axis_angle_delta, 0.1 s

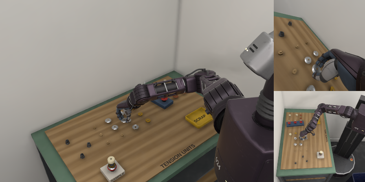R 348 -492 66, 0 1 -100, 68 -73 0, 23, tips 12 21 105, 20 56 105, 5 56 105, -8 34 48, -18 34 44. Base. Camera 377 370 837, -8 -81 -58, -99 12 -2

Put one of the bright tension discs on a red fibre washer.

position: -2.4 -4.8 1.1; rotation: -0.05 0.05 -1.00 6.5; gripper: 0.8; thumb: 0.2 1.4 -0.3; index: -0.1 -0.7 -0.2; middle: 0.0 -0.5 -0.2; ring: 0.0 0.1 -0.1; little: 0.0 0.0 0.0
base: 0.0 0.0 0.0
